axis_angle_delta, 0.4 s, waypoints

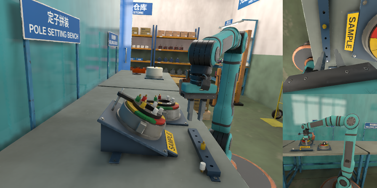R 184 529 95, 0 0 -100, 87 50 0, 28. Base. Camera 139 1194 321, 35 -91 -23, -93 -37 6

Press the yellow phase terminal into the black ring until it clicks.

position: -4.1 6.9 -2.3; rotation: 0.73 0.68 0.06 0.5
base: 0.0 0.0 0.0
